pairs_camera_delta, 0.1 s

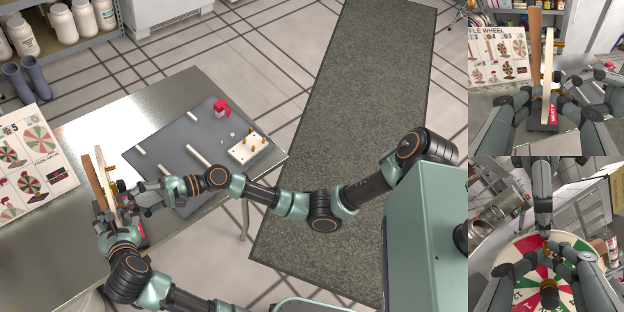R -264 120 961, -92 25 -31, -9 -89 -45, 0, tips 0 -9 145, 12 10 147, -12 -3 142. L -289 142 923, -38 -39 84, 92 -28 28, 6, tips 0 12 145, 12 -11 146, -12 -11 147. Base. Camera 1127, 8 -58 -81

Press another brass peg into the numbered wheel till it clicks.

R: position x=-3 y=+1 z=-1 thumb thumb_x=+0 thumb_y=+18 thumb_z=-9 index index_x=+0 index_y=-24 index_z=-13 middle middle_x=+0 middle_y=-6 middle_z=-4 | L: position x=+2 y=-1 z=+1 rotation rx=+0.0 ry=+0.1 rz=+0.0 grip=-6 thumb thumb_x=+0 thumb_y=-22 thumb_z=-12 index index_x=+0 index_y=+17 index_z=-8 middle middle_x=+0 middle_y=+17 middle_z=-8
